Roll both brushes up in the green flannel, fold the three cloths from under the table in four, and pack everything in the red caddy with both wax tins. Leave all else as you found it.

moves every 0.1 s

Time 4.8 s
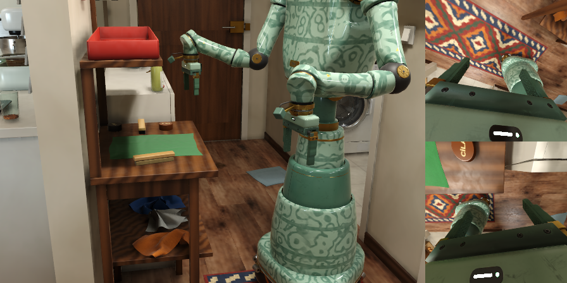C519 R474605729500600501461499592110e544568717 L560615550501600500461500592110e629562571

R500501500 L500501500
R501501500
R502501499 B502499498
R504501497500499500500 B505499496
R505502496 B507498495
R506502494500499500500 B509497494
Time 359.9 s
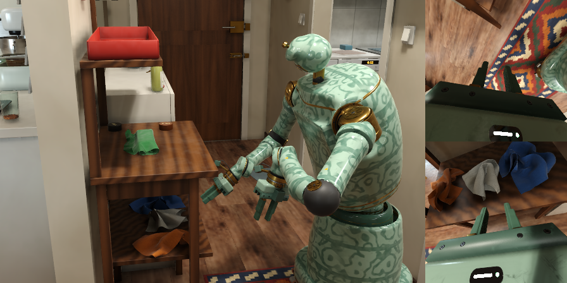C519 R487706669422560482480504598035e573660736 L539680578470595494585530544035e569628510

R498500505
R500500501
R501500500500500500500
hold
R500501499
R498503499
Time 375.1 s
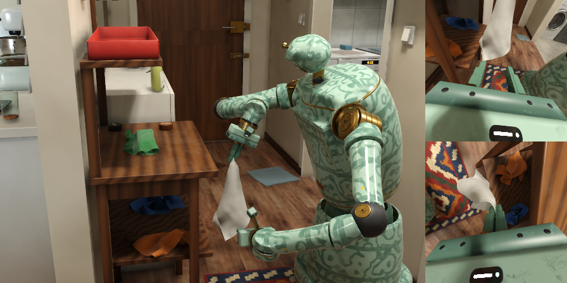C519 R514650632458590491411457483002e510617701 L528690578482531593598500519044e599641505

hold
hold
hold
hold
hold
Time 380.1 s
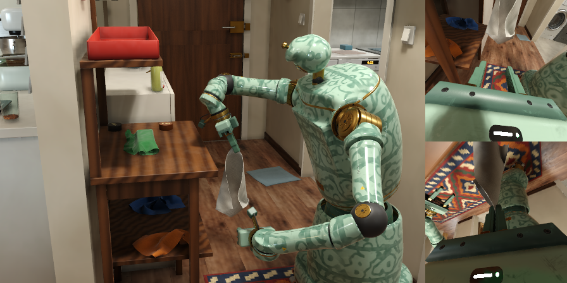C519 R520641637543590489518503598002e511594713 L528690578482531593598500519044e599641505

R502499501500512495500
R502499501500512495500
R501499502500511496500
R501499501500510496500
R501499501499510496500
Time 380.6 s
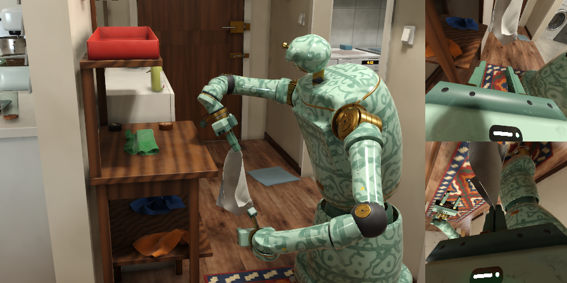C519 R521640638547586480538501593002e513595718 L528690578482531593598500519044e599641505

R502500501499509497500
R501500501500508497500
R501500501500507497500
R501500500500505498500
hold
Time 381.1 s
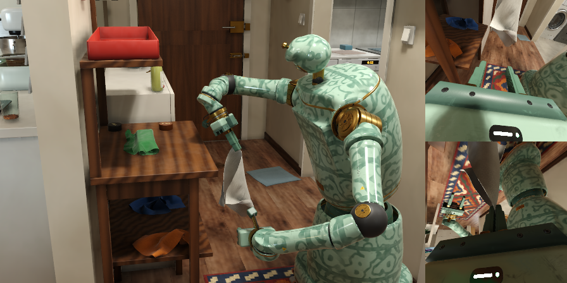C519 R521640638548584474549500587002e514596721 L528690578482531593598500519044e599641505

hold
hold
hold
hold
hold
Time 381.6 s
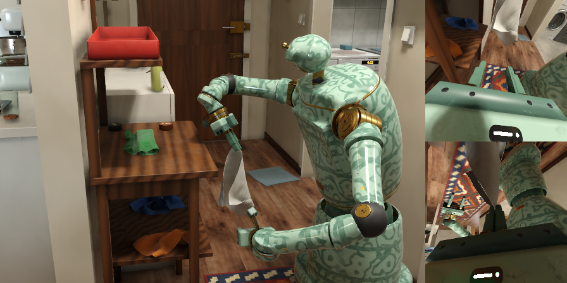C519 R521640638548584474549500587002e514596721 L528690578482531593598500519044e599641505

hold
hold
hold
hold
hold
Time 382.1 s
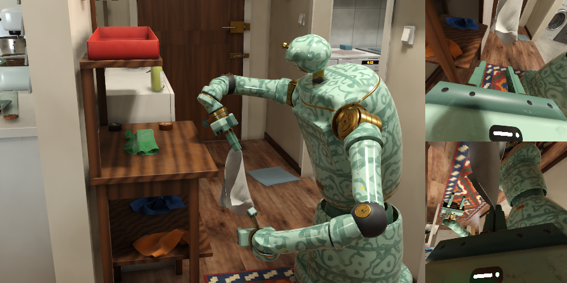C519 R521640638548584474548500587002e514596721 L528690578482531593598500519044e599641505

hold
hold
hold
hold
hold
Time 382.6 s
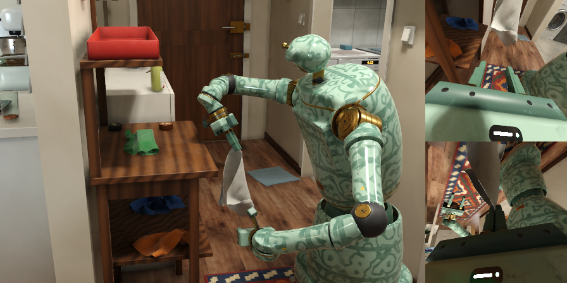C519 R521640638548584474548500587002e514596721 L528690578482531593598500519044e599641505

hold
hold
hold
hold
hold
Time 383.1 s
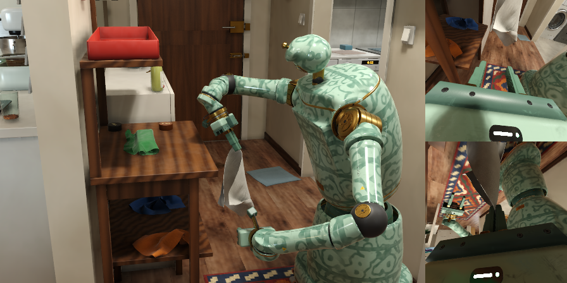C519 R521640638548584474548500587002e514596721 L528690578482531593598500519044e599641505

hold
hold
hold
hold
L499501506502499501500
L497502512505498501500e503512509
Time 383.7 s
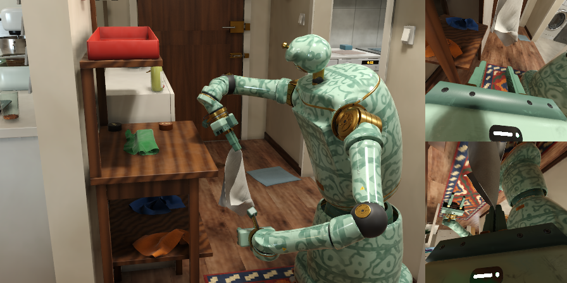C519 R521640638548584474548500587002e514596721 L528690579481530593598501520044e599641505

L495503516506497502500e505519514
L494503518507496503500e506523517
L494504521508495503500e507525520
L493504523509495503500e507527523
L493504525509495503500e507528527
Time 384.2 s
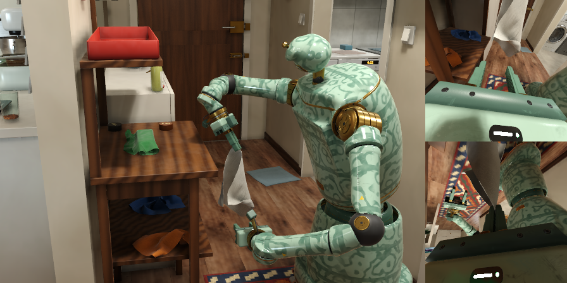C519 R521640638548584474548500587002e514595721 L524691589474516595596502527044e602653515

L492504526510495503500e507528531
L492504526510494504500e507527534
L492504526510494504500e507526537
L492504526510494504500e506524539
L492504526510495503500e504522541
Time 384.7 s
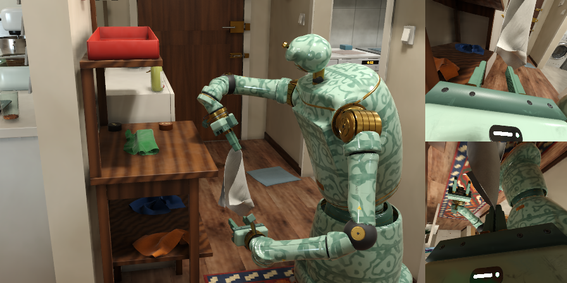C519 R521640638548584474548500587002e514595721 L520693603464497593593502536044e605668534

L493504526509495503500e503519542
L493504524509495503500e502515541
L493503522508495503500e500512540
L494504520508496502500e499509538
L495503517507496502500e499507533
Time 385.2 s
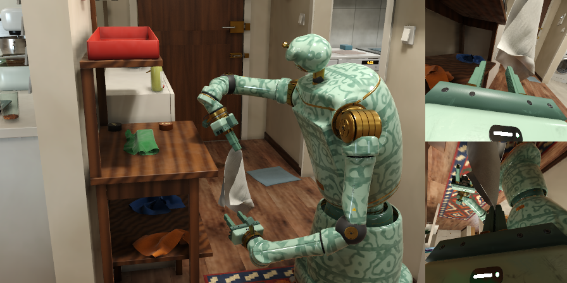C519 R521640638548584474548500587002e514595721 L516694615457480588590500544044e605675555

L496503514505497502500e498504525
L498502509503498501500e498502513
hold
hold
hold
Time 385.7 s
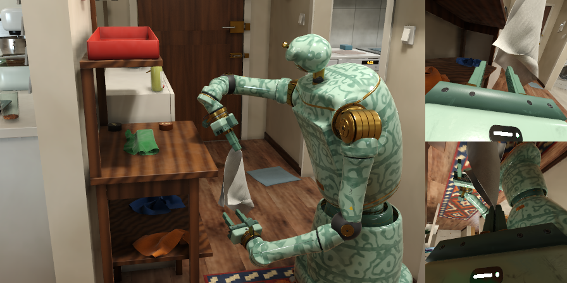C519 R521640638548584474548500587002e514595721 L515695619455475586589499546044e604676562

L498500503
L496499506
L494497508
L494497510
L493497511
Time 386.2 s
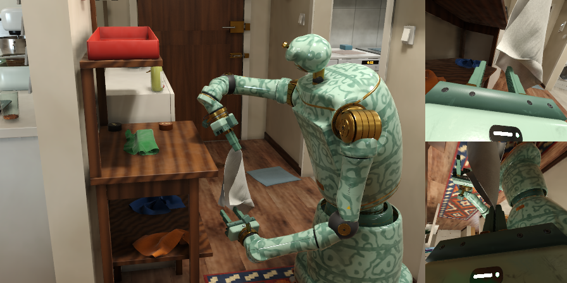C519 R521640638548584474548500587002e514595721 L513693623455475586589499546044e602676564

L493497512
L492497512
L492497512
L493497511
L494497510
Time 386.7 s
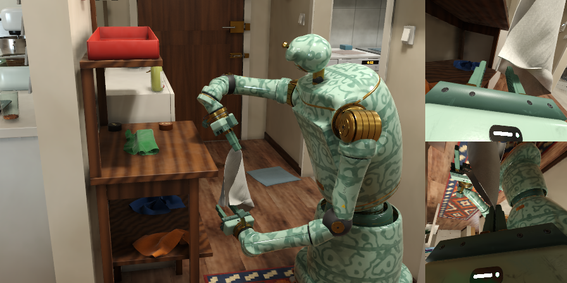C519 R521640638548584474548500587002e514595721 L509691628455475586589499546044e598676568

L494498509
L495498507
L497499504
hold
hold
L501501500
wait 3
L500501500499500501489
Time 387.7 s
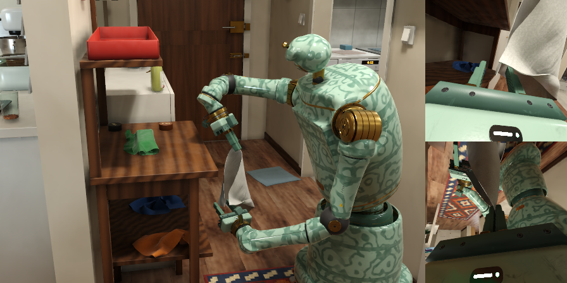C519 R521640638548584474548500587002e514595721 L507690631455475586589499546044e597676569

L500501500499500501478
hold
L501500501500500500490
hold
L501501501500500500489
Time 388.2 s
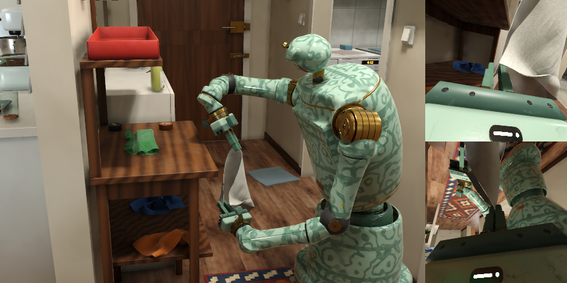C519 R521640638548584474548500587002e514595721 L507690631455475586589500546012e597676569

hold
L501501500
hold
hold
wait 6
R500501500500497502500 L501500498498500500500
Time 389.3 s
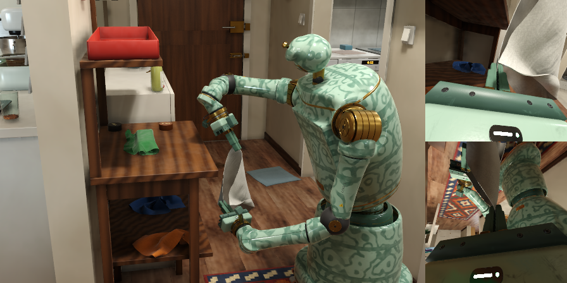C519 R521640638548584474548500587002e514595721 L507690631455475586589500546002e597676569

R500502500500494503500 L503500495496500499500
R500502500501492503500 L504500494495500499500
R500502500501492503500 L504500493495500499500
R500503500500491504500 L503499492494500499500
R500503499500491504500 L504499492493500498500
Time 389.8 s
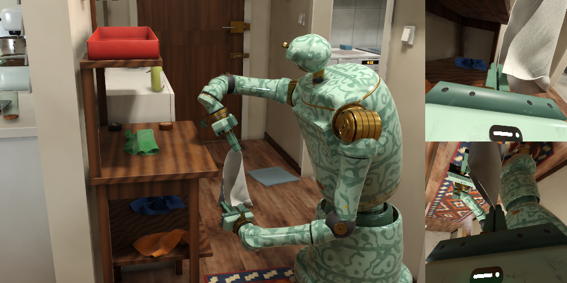C519 R521641638546587481536501593002e513595718 L509690628455484588589503546002e600676564

R500503499501490505500 L505499492493501498500
R499503499501489505500 L505499491493501498500
R499504500501488505500 L505498490492500498500e504496476
R499504500500488505500e497502490 L505498490492500498500
R499504499500487505500 L505498490492501498500
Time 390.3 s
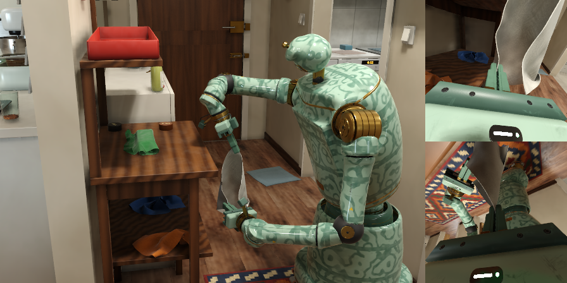C519 R520642638542590491517503599002e511594713 L511689623455498589589505545002e603675553

R499504499501486505500 L505498490491501498500
R499504499501486506500 L505497489491500498500
R500504500501486506500 L506497489491500498500
R500505500501486506500 L506497489490501498500
R499505499501486506500 L505497488490501498500
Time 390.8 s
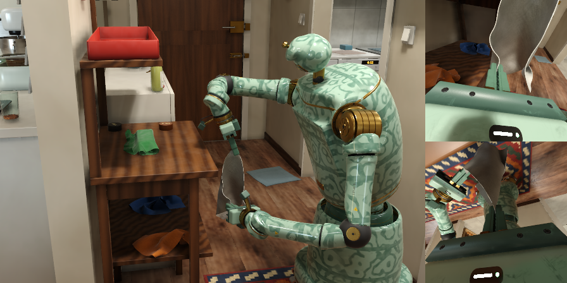C519 R519644637533594502492501600002e510594707 L514687618456515588590509543002e604671541

R499505499500485506500 L505496488490501497500
R498505500500485506500 L506496488490501497500
R499505499499484506500 L506496487489501497500
R499505499498484507500 L506496486489501498500
R499505499497484507500 L506496487489501498500
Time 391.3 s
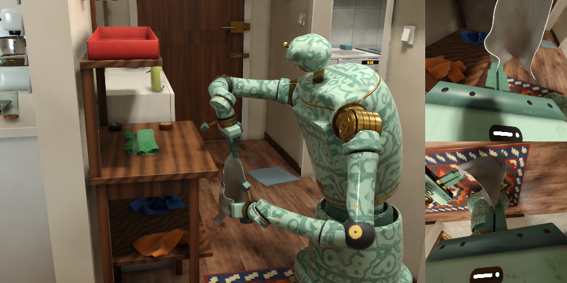C519 R519646637521597509464500593002e509595704 L517685611458534584591513540002e602664528

R499505500497484506500e499508498 L506495487489501497500
R499506500498483506500e499509498 L506495486489500497500
R499507499498483506500 L506495486489500497500
R499505499498484507500 L506494486489501497500
R499506499498484507500 L506494487489501497500
